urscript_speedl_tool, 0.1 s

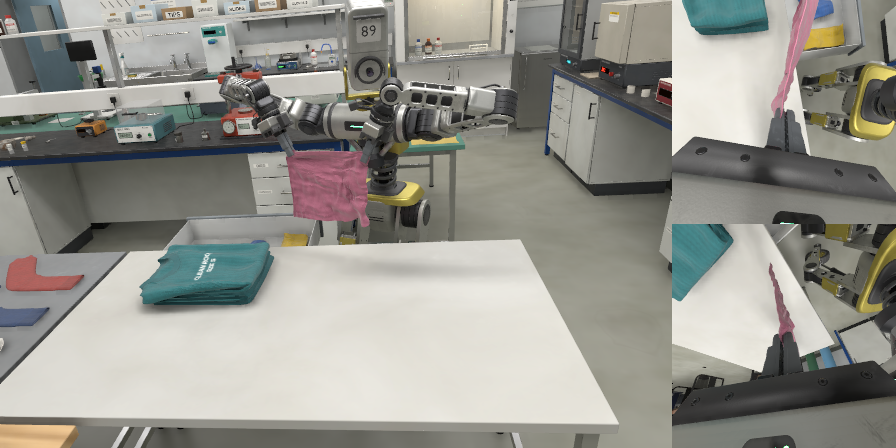R -179 430 1474, 39 90 -20, 46 -1 89, 2. L 49 430 1355, -37 91 20, 46 0 89, 2. Base. Camera 1571, -4 42 91, 100 8 0

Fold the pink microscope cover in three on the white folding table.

speedl(in_tool([0.000, 0.000, 0.000, 0.00, 0.00, 0.00]), a=5) # right
rq_move(255) # right
speedl(in_tool([0.000, 0.000, 0.000, 0.00, 0.00, 0.00]), a=5) # left
rq_move(255) # left
set_base([-0.013, 0.000, 0.07])
